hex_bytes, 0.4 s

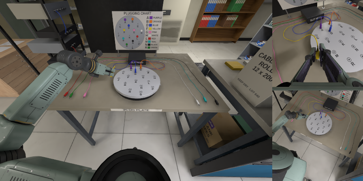R -155 353 512, 39 66 64, 86 -1 -51, 11. Base. Camera 1302, 0 71 70, 100 0 0

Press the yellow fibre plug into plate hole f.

99F90F992678B258FAFFF800800800
